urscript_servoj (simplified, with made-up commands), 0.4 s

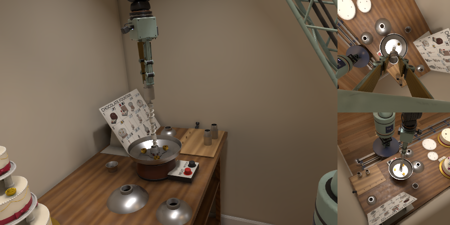R joints 18 27 87 0 67 117, 770 -245 448, 0 0 -100, 71 -71 0, 35. Torso joints 103. Camera 286 708 665, 37 -87 -33, -93 -36 -7
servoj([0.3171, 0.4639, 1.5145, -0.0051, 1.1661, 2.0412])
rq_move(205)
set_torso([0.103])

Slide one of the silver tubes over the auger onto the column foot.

servoj([0.3160, 0.4927, 1.5832, -0.0054, 1.0694, 2.0428])
rq_move(223)
